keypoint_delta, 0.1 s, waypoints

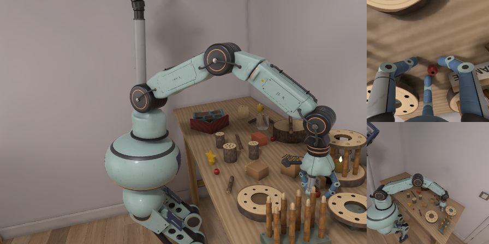R 352 566 715, 0 100 1, 67 -1 74, 47, tips 0 -32 147, 28 16 147, -27 16 147. Base. Camera 584, -4 35 93, 99 12 0

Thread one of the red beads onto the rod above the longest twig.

R499500501506500503498501492t500505500i497499501m503499501 B500500500
